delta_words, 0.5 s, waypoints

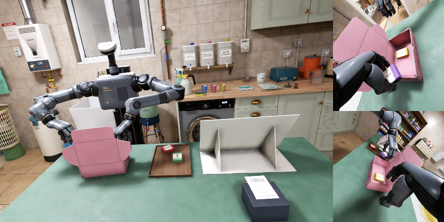R -574 444 891, 16 99 -6, 94 -17 -30, 60, tips 17 8 123, 27 85 125, 6 85 125, -16 85 121. L -277 490 864, 10 99 -13, 82 -1 58, 45, tips 17 -17 123, 26 -78 125, 6 -78 125, -14 -43 57. Base. Camera 614, -4 35 94, 99 10 0

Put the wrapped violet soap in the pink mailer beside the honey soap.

R right 0 tipaway 0 open 1t500500500i500500500m500501500r500500500 L left 61 down 7 near 14 cw 29 close 15t502482497i499509499m500509498r500500500 B500500500
